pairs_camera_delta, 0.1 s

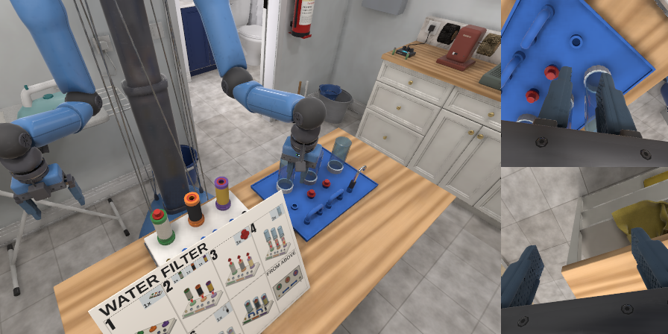R -514 105 710, -2 72 70, 88 -32 35, 94. L 136 25 779, -1 67 74, -92 -29 25, 28. Base. Camera 727, 2 -72 -70

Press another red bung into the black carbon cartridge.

R: position x=+0 y=+0 z=+0 | L: position x=+39 y=-3 z=+33 rotation rx=+0.5 ry=-2.1 rz=-2.6 | base forward=+0 left=+0 turn_left=+0.0
